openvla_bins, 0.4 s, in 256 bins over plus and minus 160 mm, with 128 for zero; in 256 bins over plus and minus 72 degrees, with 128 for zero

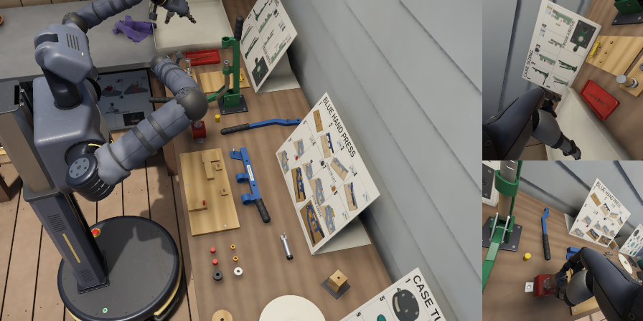R -157 -171 1558, -1 66 75, 96 23 -19, 14, tips 13 26 124, 15 66 125, 6 45 63, -10 43 56, -22 42 51. L -249 -578 1803, -3 25 97, -100 3 -4, 70, tips 15 12 123, 16 -102 125, 6 -43 75, -10 -40 66, -22 -39 59. Base. Camera 1172, 1 -66 -75

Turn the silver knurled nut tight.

128 128 128 128 91 86 56 126 120 129 127 136 129 128 128 128 128 128 128 128 128 128 128 128 128 128 128 128 186 128 128 128 128 128 128 128 128 128 128 128 128 128 128 128 128 128 128
